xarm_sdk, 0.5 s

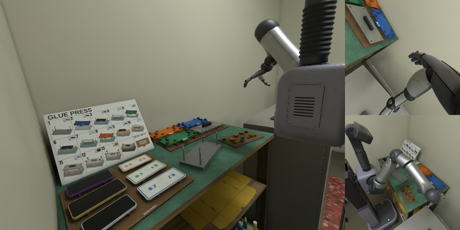R 382 -446 250, -1 -9 -100, 99 11 -2, 81, tips 12 -31 89, 18 110 90, 3 111 91, -11 111 88. Base. Camera -47 599 366, 76 -61 -24, -64 -76 -10
arm.set_servo_cartesian([382.0, -445.9, 250.0, -178.8, 5.1, 96.4])
arm.set_gripper_position(850)
arm.move_thumb(12.4, -31.2, 88.7)
arm.move_index(17.7, 110.2, 89.6)
arm.move_middle(3.1, 110.5, 90.7)
arm.move_ring(-10.7, 110.7, 87.6)
base.move(0.0, 0.0, 0.0)

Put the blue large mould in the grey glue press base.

arm.set_servo_cartesian([538.1, -407.6, 176.8, -180.9, 17.0, 109.4])
arm.move_thumb(13.1, -31.0, 88.4)
arm.move_index(17.7, 110.3, 89.5)
arm.move_middle(3.2, 110.5, 90.4)
arm.move_ring(-10.6, 110.7, 87.5)
base.move(-0.1, 0.2, 0.0)
